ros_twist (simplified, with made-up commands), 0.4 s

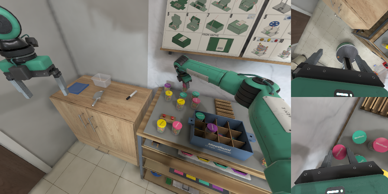R 799 -400 112, 19 -42 -89, -98 -15 -14, 46. L 501 284 333, 0 0 -100, 0 -100 0, 110. Base. Camera 141 -11 577, 76 -10 -64, -14 -99 0

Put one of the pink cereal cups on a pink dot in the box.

right_twist: {linear: {x: -0.115, y: -0.015, z: 0.143}, angular: {x: 0.04, y: 0.06, z: -0.01}}
right_gripper: {position: 0.042}
left_twist: {linear: {x: -0.001, y: -0.001, z: 0.001}, angular: {x: 0.00, y: 0.00, z: 0.00}}
left_gripper: {position: 0.110}
cmd_vel: {linear: {x: 0.000, y: 0.000}, angular: {z: 0.000}}
